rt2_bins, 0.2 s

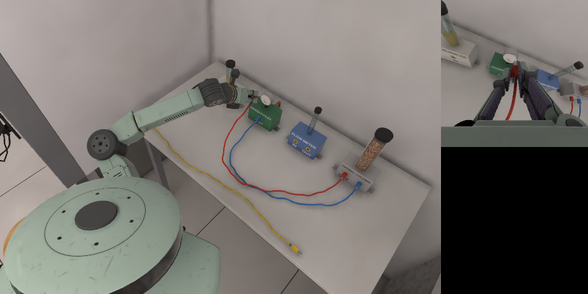R 842 -62 243, 72 -35 -59, -17 -93 33, 15. Base. Camera 40 -238 1026, 56 21 -80, 35 -94 0

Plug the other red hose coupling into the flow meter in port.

0 115 86 118 128 128 100 255 128 128 128
